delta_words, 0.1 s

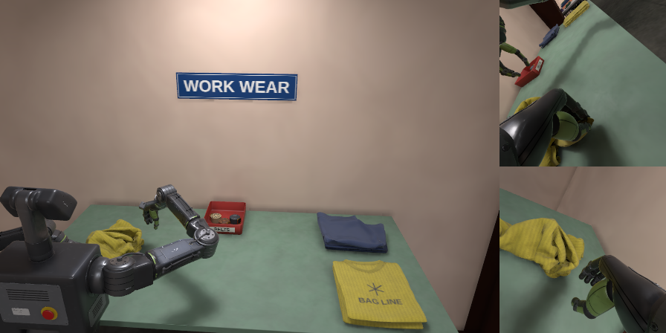R -431 846 1405, -4 100 6, -72 -7 69, 38, tips 15 20 124, 21 74 125, 4 73 125, -12 74 122, -27 76 109. L -681 945 1208, -1 100 0, -98 -1 -19, 0, tips 15 -37 125, 21 -53 126, 2 -49 125, -12 -47 122, -28 -49 110. Base. Camera 994, 0 37 93, 100 0 0

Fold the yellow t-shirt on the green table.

R left 20 down 9 away 5 ccw 5 open 1t500500500m500500500r500500500l500500500 L right 0t504466484i498520491m503509495r500500500l500499500 B500500500
